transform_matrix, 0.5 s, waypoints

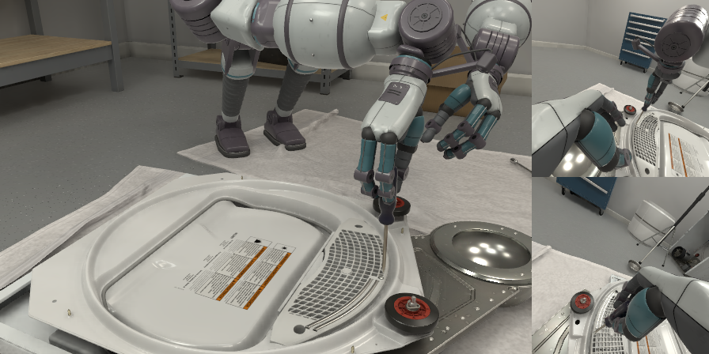R 958 -99 275, 2 2 -100, 44 -90 -1, 14, tips 21 40 153, 33 76 154, 8 73 154. L 824 97 283, -7 -71 -70, -100 9 0, 46, tips 21 -25 153, 34 -91 155, 9 -92 154. Camera 1542 -503 600, -86 30 -41, 33 94 0
right matrix: 0.900 0.436 0.015 0.958 0.435 -0.900 0.019 -0.099 0.022 -0.011 -1.000 0.275; gripper: 0.014; thumb: 0.021 0.040 0.153; index: 0.033 0.076 0.154; middle: 0.008 0.073 0.154
left matrix: -0.065 -0.996 -0.067 0.824 -0.701 0.093 -0.707 0.097 0.710 0.001 -0.704 0.283; gripper: 0.046; thumb: 0.021 -0.025 0.153; index: 0.034 -0.091 0.155; middle: 0.009 -0.092 0.154

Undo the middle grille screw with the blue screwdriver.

right matrix: 0.918 -0.396 0.012 0.957 -0.396 -0.918 0.006 -0.098 0.008 -0.010 -1.000 0.275; gripper: 0.000; thumb: 0.023 0.059 0.147; index: 0.031 0.062 0.149; middle: 0.009 0.067 0.152
left matrix: -0.065 -0.996 -0.067 0.823 -0.701 0.093 -0.707 0.097 0.710 0.001 -0.704 0.283; gripper: 0.047; thumb: 0.022 -0.024 0.153
